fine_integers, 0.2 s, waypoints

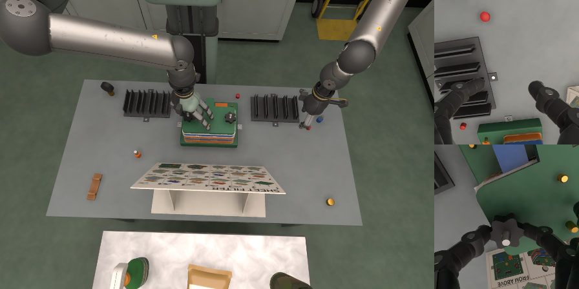R 370 19 155, 1 -1 -100, 31 95 0, 31, tips 0 -26 145, 23 80 144, 0 23 146, -23 83 143. L 362 435 154, 0 0 -100, 97 -23 0, 51, tips 0 35 145, 23 -103 129, 0 -33 146, -23 -102 130. Base. Camera 777 113 906, -37 1 -93, -2 100 3
36970,1929,15480,4928,30959,-78,3140,0,-2597,14464,2303,8017,14418,0,2314,14634,-2303,8343,14255,36164,43503,15430,24589,19529,28,5060,0,3500,14521,2303,-10256,12927,0,-3329,14608,-2303,-10210,12957,0,0,0

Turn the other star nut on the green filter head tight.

37001,1877,15469,5168,30912,-90,3351,0,-2707,14466,2303,8131,14343,0,2429,14639,-2303,8364,14322,36152,43444,15467,24650,19540,0,5118,0,3493,14529,2303,-10191,12909,0,-3363,14613,-2303,-10238,12931,-5,-15,-6
